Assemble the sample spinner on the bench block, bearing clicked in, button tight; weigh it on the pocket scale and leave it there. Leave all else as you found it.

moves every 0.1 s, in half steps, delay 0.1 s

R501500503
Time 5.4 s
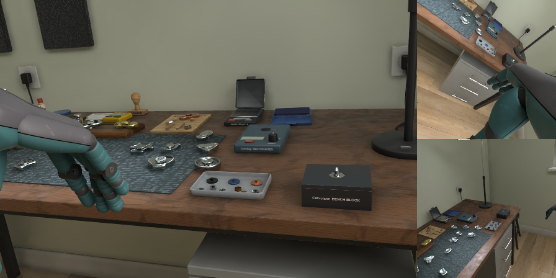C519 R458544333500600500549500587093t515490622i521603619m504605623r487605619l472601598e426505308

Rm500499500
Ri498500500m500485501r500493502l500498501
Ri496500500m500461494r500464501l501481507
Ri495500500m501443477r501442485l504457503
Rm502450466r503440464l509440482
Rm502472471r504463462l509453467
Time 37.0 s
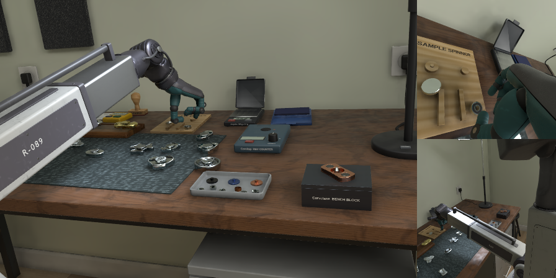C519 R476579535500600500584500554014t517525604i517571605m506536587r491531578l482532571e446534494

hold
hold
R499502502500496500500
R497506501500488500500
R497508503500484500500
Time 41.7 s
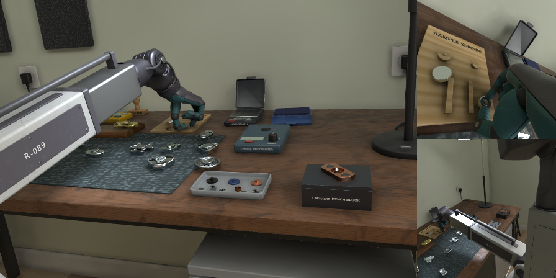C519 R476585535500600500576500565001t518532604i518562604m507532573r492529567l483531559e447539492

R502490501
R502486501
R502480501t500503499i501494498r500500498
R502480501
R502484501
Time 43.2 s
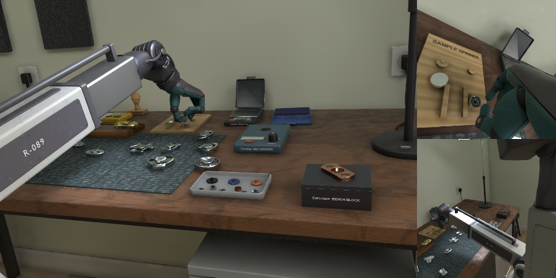C519 R476580536500600500573500568000t518535604i518560605m507536587r491531578l482532570e448535492

R499500506502466501500t499491500i499509500
R499500506502462501500
R500500509500460500500t500497500
R501500507500462500500
R500500504501468503500
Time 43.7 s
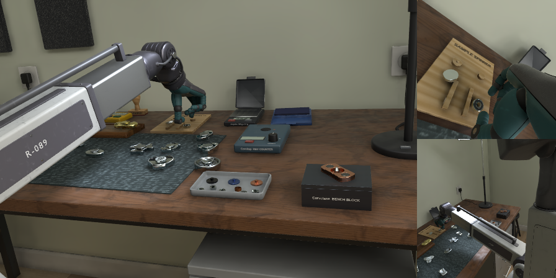C519 R475580538501600500549500587014t517524604i517571605m507536587r491531578l482532570e453535490

R500500504501476503500
R501500503500486500500
R501500503500494500500
hold
hold
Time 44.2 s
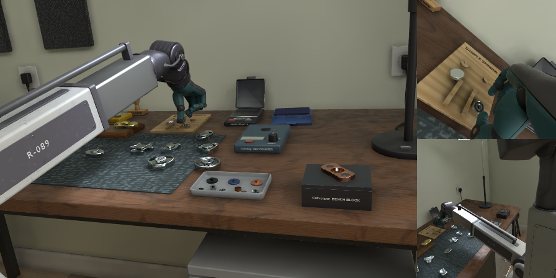C519 R475580538500600500535500594015t517524604i517571605m507536587r491531578l482532570e457535490

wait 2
R500504500
R500508500
R500510500
R502510501
R503510499
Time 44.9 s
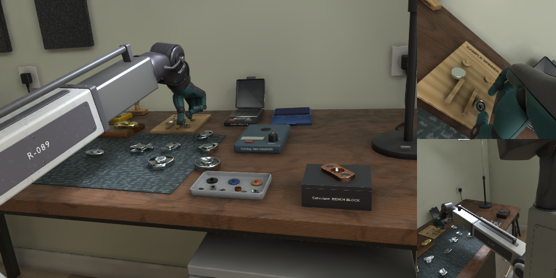C519 R475581538500600500535500594015t517524604i517571605m507536587r491531578l482532570e457536490

R501510498
R500508500
R502508501
R502510501
R500508500
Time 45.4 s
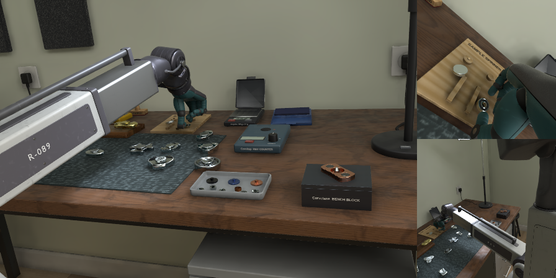C519 R475584538500600500535500594015t517524604i517571605m507536587r491531578l482532570e457538490

R500506500
hold
R502504501
R502504501
R502504501
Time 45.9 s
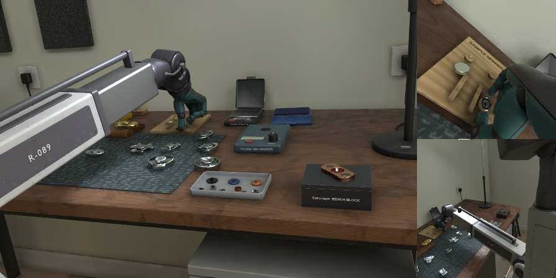C519 R475585538500600500535500594015t517524604i517571605m507536587r491531578l482532570e457539489

R500504500
R501506498
R501508498i500501501
R502500501
Ri499501502
hold
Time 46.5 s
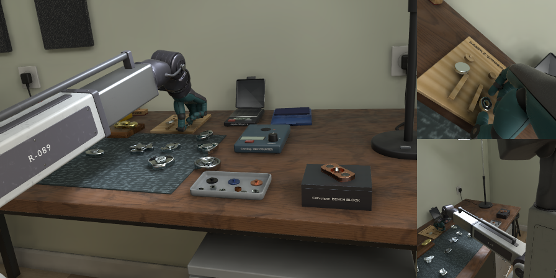C519 R475585538500600500535500594015t517524604i517571605m507536587r491531578l482532570e457539489

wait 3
Rt500503500i500497500
Rt501505500i501495500
hold
R501502498t500503500i501495500
Rt500502500i501495499
